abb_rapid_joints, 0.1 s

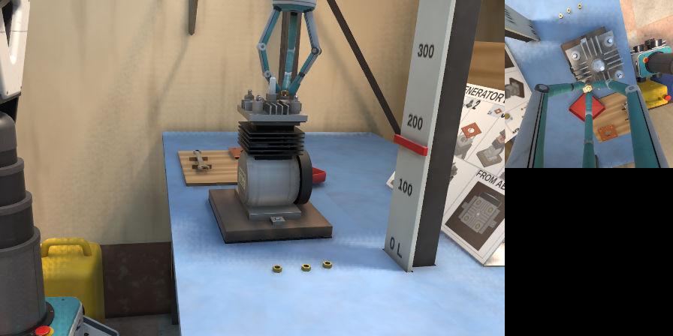R joints 107 33 -95 72 -81 100 84, 618 -158 1016, -5 -5 -100, -70 72 0, 18, tips 0 -16 199, 14 7 199, -13 8 200. Torso joints 307. Camera 443 -1052 1121, 13 95 -29, 99 -12 5
MoveAbsJ [107.2,33.1,-95.0,71.6,-81.2,99.6,84.0], vmax, fine, tool0;
g_MoveTo 18.4;
Set_thumb [0.0,-15.9,199.0];
Set_index [13.8,7.3,199.0];
Set_middle [-13.3,7.5,199.5];
Set_torso [307.1];

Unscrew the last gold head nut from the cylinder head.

MoveAbsJ [107.8,33.1,-96.2,71.7,-80.4,98.8,123.1], vmax, fine, tool0;
g_MoveTo 11.0;
Set_thumb [0.0,-11.9,199.0];
Set_index [9.8,6.3,199.0];
Set_middle [-9.3,5.5,199.5];
